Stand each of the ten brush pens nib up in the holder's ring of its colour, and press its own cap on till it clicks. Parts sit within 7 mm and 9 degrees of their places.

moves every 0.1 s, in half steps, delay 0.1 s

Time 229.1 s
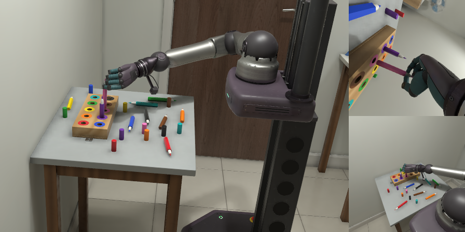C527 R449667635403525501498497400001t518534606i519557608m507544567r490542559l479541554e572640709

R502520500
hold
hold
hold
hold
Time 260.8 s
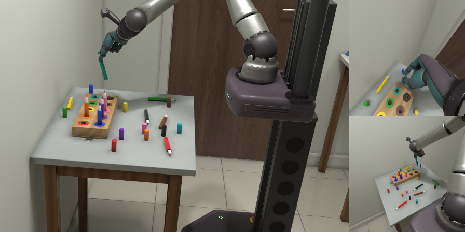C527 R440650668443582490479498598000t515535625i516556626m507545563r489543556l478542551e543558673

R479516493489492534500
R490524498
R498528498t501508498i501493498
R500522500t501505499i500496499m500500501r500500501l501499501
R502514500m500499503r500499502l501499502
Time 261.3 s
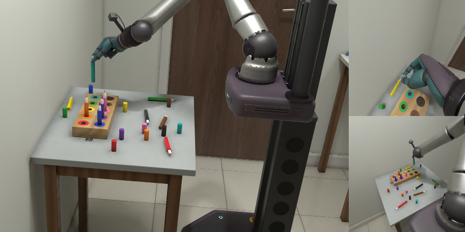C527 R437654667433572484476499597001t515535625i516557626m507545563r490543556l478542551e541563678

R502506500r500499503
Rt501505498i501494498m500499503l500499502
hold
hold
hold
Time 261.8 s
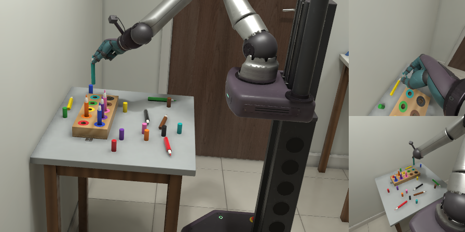C527 R437655667433572484476499597000t515535624i516557626m507544567r490542559l478540554e541564679

R507508495500500502500
R512520488499500504500
R518534483
R518542483497500505500
R514544486
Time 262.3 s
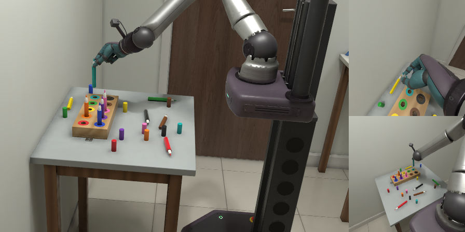C527 R439660665431571483476499597000t515535624i516556626m507544567r490542559l478540554e539567680

R509542493
R505536495
R504530499
R502524500
R502520500
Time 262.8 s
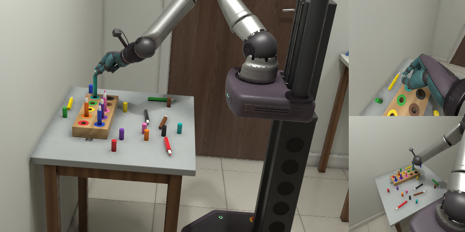C527 R440667664431570483476500597000t515535624i516556626m507544567r490542559l478540554e537571682

R502512500
hold
hold
R502500500
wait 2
R502510500e495514507
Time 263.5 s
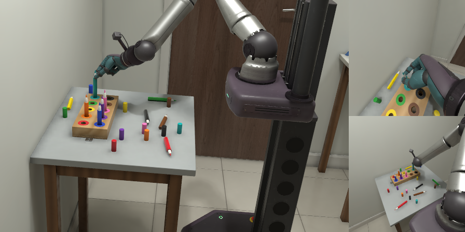C527 R440669664431570483476500597000t515535624i516556626m507544567r490542559l478540554e535574683

R502520500e491524509
R502532500
R502534500
R502530500
R502522500t501504499i501496499r500500501
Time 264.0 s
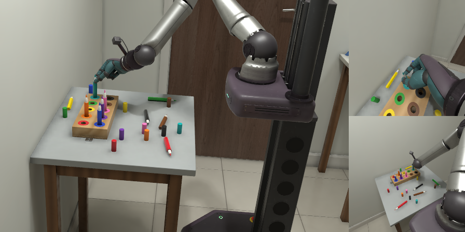C527 R440675664431570483476500597000t515535624i516556626m507544567r490542559l478540554e533579685

R502510500t500501500i500499500r500500501
Rt500499500i500501500r500500499
R502494498t500497500i499503500r500500499
R502490498t500495500i499505500
R502484500t500493500i499509499m500500502r500500502l500500502
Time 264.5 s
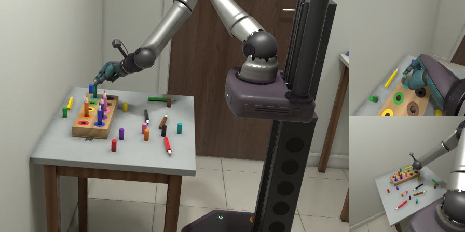C527 R440676664431570483476500597003t515533624i516558626m507544567r490541559l478540554e533580685

R504476499500496498500t500496500i499507499r500500503
R512452496501490492500i500504500m500500502r500500504
R523426490505480481500i500501500m500500502l501500502
R541408479513466464500m500500502r500500502e567370437
R556406467521452450500m500500502r500500502e576354403
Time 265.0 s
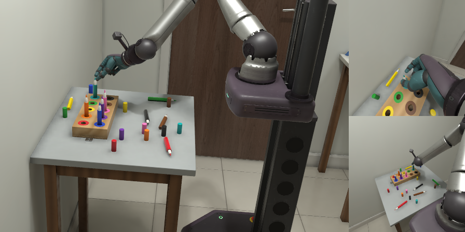C527 R442668664436574480470500595012t515528624i515566626m507543570r490541563l478540557e537572682

R566422455529440441500m500500502l500500502e568366388
R571446448535434440500m499500502e550388377
R572468444541432441500m499500502r500499501e534420395
R574486444548432444500m500500502
R578506441554430447500m500500502r500499501l501499501
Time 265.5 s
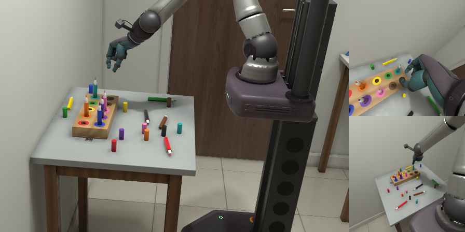C527 R458656654484597485431500572012t515528624i515566625m506543573r490541565l478540559e550545659

R584528440559430452500
R586554440564430458500
R588578440569430463500
R588596440572430471500
R590608439576430478500e377566462
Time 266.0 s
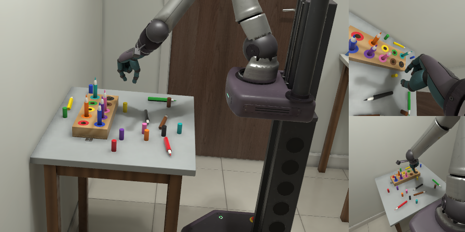C527 R474665644510597524407501536012t515528624i515566625m506543574r490540566l479539560e546544652

R588610442573432489500e353594452
R584610444568436495500e340622434
R568600453553448502500e355628427
R549586466539462502500e382622433
R529562481
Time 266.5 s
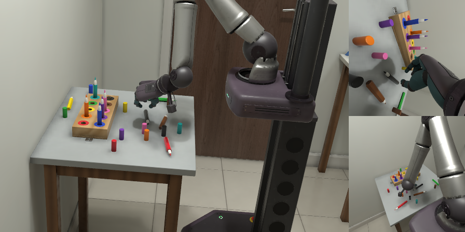C527 R491688634495573568400501491012t515528624i515566625m506543574r490540566l479539560e513567639

R515538494
R506520499
hold
hold
hold
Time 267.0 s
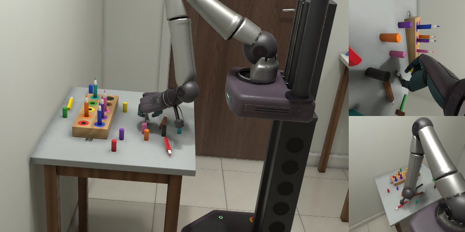C527 R492693634492570571401501487012t515528624i515566625m506543574r490540566l479539560e508574636

hold
hold
hold
R501500504
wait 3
R502498500
hold
R502500500500498502500
R502512500
R502526500501496504500t500505500i500496500
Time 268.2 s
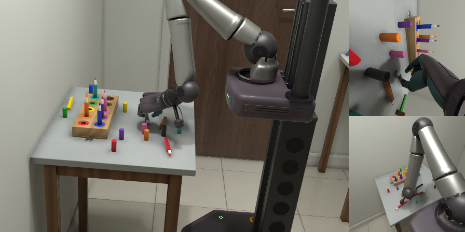C527 R492693634491570571401501487012t515528624i515566625m506543574r490540566l479539560e508575636

R502534500
R502534500t500505500i500495500
R502524500t500505500i500495500
R502514502t500504500i500495500
Rt500504500i501495500
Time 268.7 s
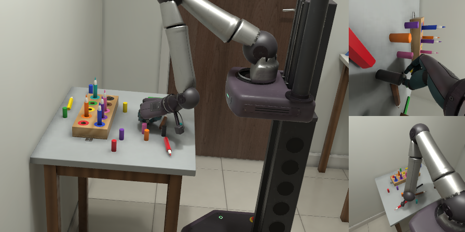C527 R492699633489569571401500485004t515533624i515561625m506543574r490540566l479539560e504581635

hold
Rt501504498i501495498m500500499
R502500502t501508497i501491497m500500497r500500497l500500498
R502494502t501510496i501490496l501500497
R500482502t501510497i502490497m500500497r500500497
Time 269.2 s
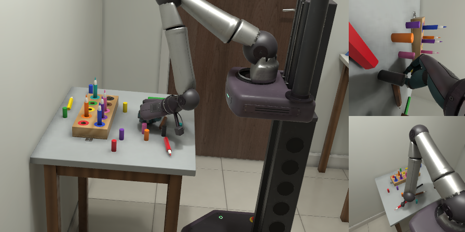C527 R492699634489569571401499485000t515536624i516558625m506543573r490540565l479539559e504582635

R493454507490502500500t501508498i501492497m500500497r500500497l501501497
R480426515477506497500t501504499i501495499m500500497r500500497e576392559
R459400533453512495500i500496499m500500497l500500498e635346598
R439384548432518494500m500500497r500501498l500501498e685330611
R422374561416522495500t500505499l500501499e713342596
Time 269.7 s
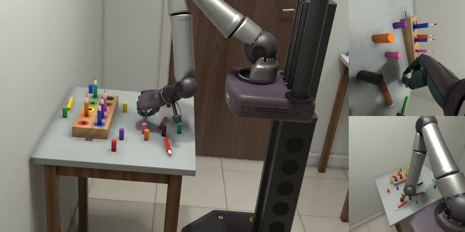C527 R488688636493580560401500490000t515536624i516558626m506544568r490540561l479539555e521560647

R415370566407524498500t500506498i501494498
R413370568401524503500t500507498r500501499l500500499
R411370568398524508500t501508497i501492497m500501498r500501498l500500499
R412376570399524512500t501509497l500501498
R412386570399524516500t501510497i501491497m500500497r500501498
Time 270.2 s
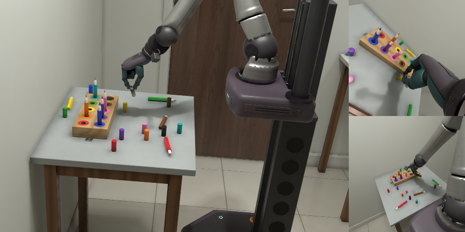C527 R471665647499600500400499508000t515536624i516557625m506544566r490542558l478541553e552542654

R415414568401524517500m500500498e495526557
R421446565406524519500m500500498r499501498l500500499
R436474555422520518500
R452494542440516515500
R471510525463510512500t501507498i501492497
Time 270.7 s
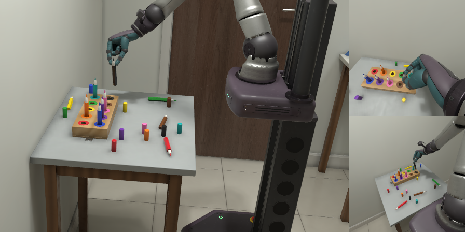C527 R454651657484580443403499525000t515537624i516558625m506545563r490543556l478541551e550550668

R485524510t501506498i501493497
R496528503t501503499i501496498m500500501r500500501l501500501
R500524498i501496499m500500502r500499502l501500502
R502514498m500499503r500499503l501499502
Rm500499503l501499502
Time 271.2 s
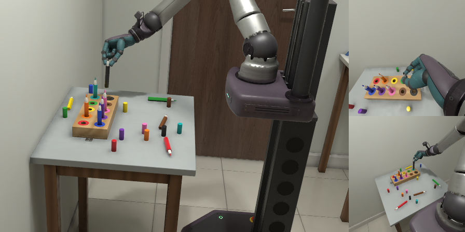C527 R451654659479572434404498528001t515535624i516558625m506545564r490542557l478541552e548555675

R502502500
hold
hold
R506508511500500498500
R507518521
R509532529499500496500
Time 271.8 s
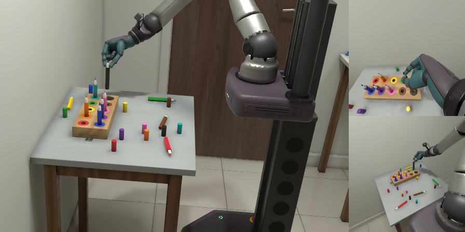C527 R451655659479572434404498528000t515536624i516558625m506544567r490542559l479540554e548556675

R509542531
R508544523
R506542515
R503534506
R502530502502500500500
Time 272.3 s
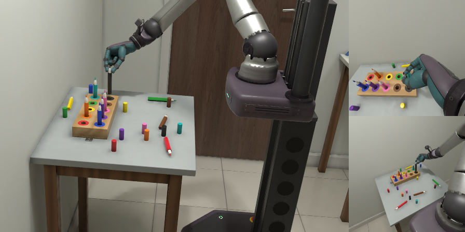C527 R453664665481572434404500528000t515536624i516558625m506544567r490542559l479540554e546562681

R502524500
R502520500
R502514498
R502506498
hold
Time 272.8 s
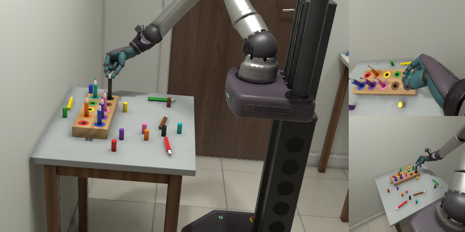C527 R453669665481573434404500528000t515536624i516558625m506544567r490542559l479540554e545565683

hold
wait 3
R504498497
hold
hold
R502498498
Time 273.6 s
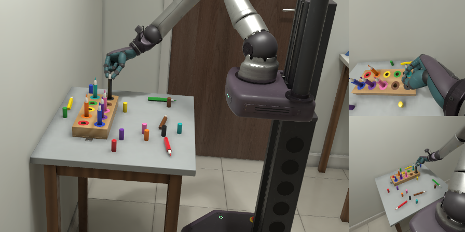C527 R453669665481573434404500528000t515536624i516558625m506544567r490542559l479540554e545565683

hold
hold
R502510498
R502522498
R502532500
R502534500
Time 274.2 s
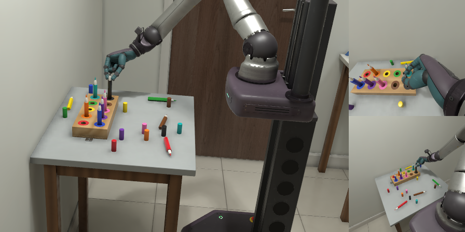C527 R453671664481573434404500528000t515536624i516558625m506544567r490542559l479540554e545566683

R502528500
R502522500t501503499i500497499m500500501r500500501
R502510500t500501500i500499500m500500501r500500501
R502502500t500499500i500501500m500500499r500500499
R502494498t500497500i500503500m500500499r500500499
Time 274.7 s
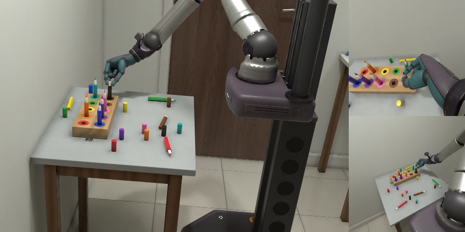C527 R453676665481573434404500528001t515535624i516559626m507544567r490542560l479540554e544571687

R502490498t500495500i500505500
R502484500500498498500t500494500i499506500m500500502r500500502l500500502
R502474502m500501504r500500503l500500503
R504454499500496498500r500500504
R507436495500492500500t500498500i499502500m500501503
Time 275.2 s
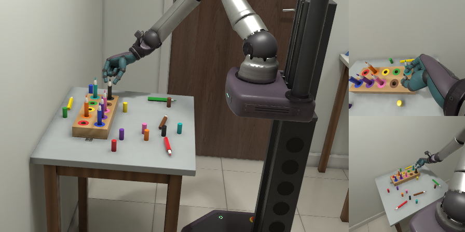C527 R453673665482573434404501527011t515529624i515565626m507544569r490541561l478540556e543569685

R523438480502476500500m500500502r500500502l500500502
R543454465504456499500m500500502r500500502
R564476443508432499500
R582496429510414498500m499500502l500499501
R587520424510408500500r500499501
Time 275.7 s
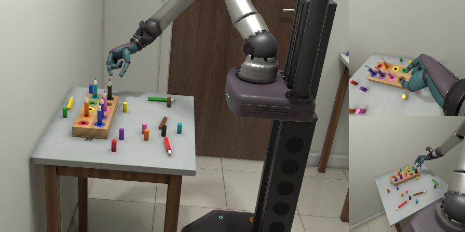C527 R462664657503576435400501495013t515527624i515567626m507544572r490541565l478540558e544561678

R586538428508414501500
R566540445506434501500m500499501r500499501l501500501
R543532463504456501500
R524518482502476502500
hold
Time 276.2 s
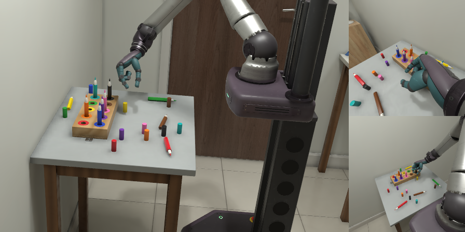C527 R475670647529578445411501455013t515527624i515567626m506543574r490540566l479539560e539564677

hold
hold
hold
Rt500499500i500502500
Rt500491502i500511502
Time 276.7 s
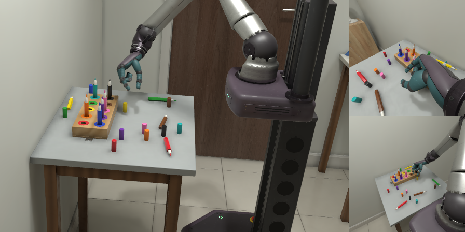C527 R476671647530579446412501452013t515527624i515567626m506543574r490540566l479539560e538565677

Rt500477502i500525501
Rt500467500i500530499
R502498498t500469497i500528496
hold
hold
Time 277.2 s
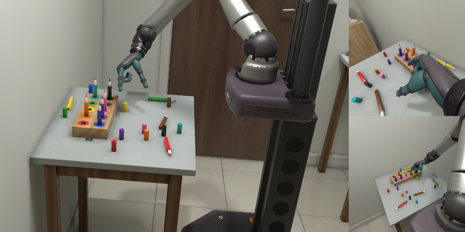C527 R476671647530579446412501452067t515491624i515603624m506543574r490540566l479539560e538565677

hold
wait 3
R503498495502494500500t500508501i500486502
R508498487502482500500t500511502i500482498
R517498467504460501500t500514501i500484496
R526498445507436503500t500512496i500487485e456506464
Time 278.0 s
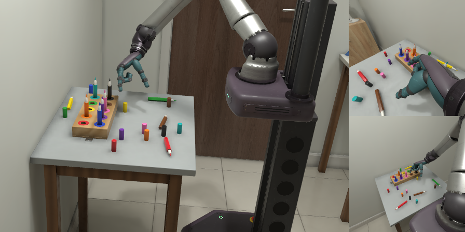C527 R476671646533579448415501448055t515496625i515590624m506543574r490540566l479539560e536565676

R535498426507416507500t500510492i501489485
R543498412507402509500t501511485i502490488
R548498405505396509500t501510485i502490495
R550498403505392509500t501512489i501490499
R550496405504392512500t501512495i500495500
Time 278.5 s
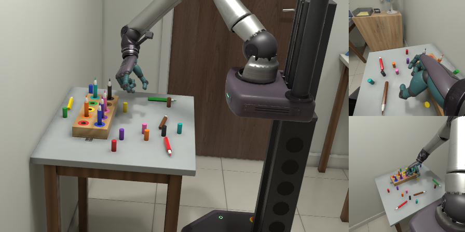C527 R484671631552583479460501408028t516515609i517573607m506543574r490540566l479539560e526566666

R552498405502392512500t501510498i500495500
R554498407498392512500t500501500i500499500
R556502406498392510500t500499499i501497499m500500498r500500498l500500498
R557512408496392511500t500499500i500498500m500501500r500500501l500499500
R557526408494392511500t500503500m500500501r500500501
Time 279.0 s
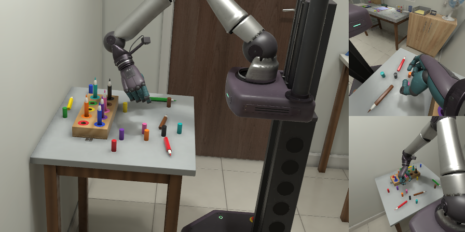C527 R495671614545587518534502406017t517523606i518567607m506543573r490540565l479539559e517566650

R557544408491392509500t501504501r500500501l500500501
R559556410491392507500t501504500m500500501
R559566410489392508500t500501499i500498499
R559570414489392506500t500502500i500499500
R558570416488394504500t500501499i501498499m500500499r500500499
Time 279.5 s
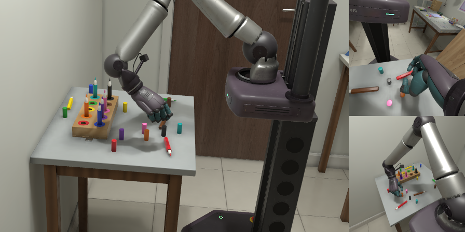C527 R505681596517591537589501455012t517527606i518565607m506543574r490540566l478539560e508573630

R553570423488402502500t500504499i500496499m500500497r500500497l501500497e480544382
R543564439490420502500t500501500i500501500m500501500r500500501l501500500e485542401
R532556459492444501500m500500501r500500501e490538425
R519540477496468501500
R511526490
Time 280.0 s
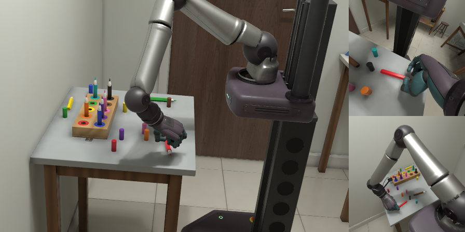C527 R512694583495594535600501510010t517529606i518565607m506544573r490540566l479539559e505579613

R504512497498494500500
hold
hold
hold
hold
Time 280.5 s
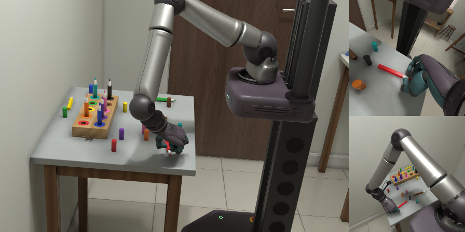C527 R513697582493594533599502517011t517529606i518566607m506543574r490540566l479539560e505582610

hold
R503498504
hold
hold
R501500504
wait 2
R500514502502502498500
R500528500
R500536500
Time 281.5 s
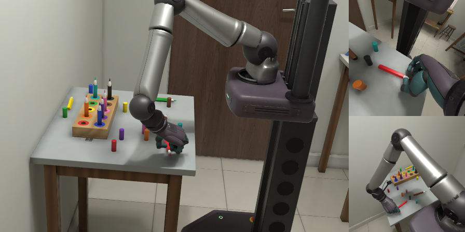C527 R513698582494594534599501516011t517529606i518566607m506543574r490540566l479539560e504583610

R500536500500500498500
R502524502
hold
hold
Rt500504501i500496501
